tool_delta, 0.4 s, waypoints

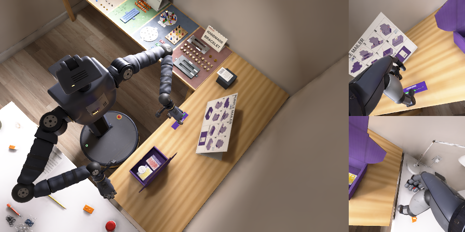R -219 1483 95, 0 100 1, 53 0 -85, 52, tips 14 13 125, 21 80 125, 3 80 125, -13 81 121, -28 83 109. L 156 1515 535, 0 100 0, -85 0 52, 38, tips 16 -11 114, 15 -83 115, 6 -44 75, -10 -40 66, -22 -39 60. Base. Camera 1683, 10 93 35, 99 -10 0

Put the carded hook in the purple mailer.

R500500500500500500499t500500500m500500500r500501500l500501500 L451494528500500509491t500492493i500506492m500500499r500499500l500500501 B500500500
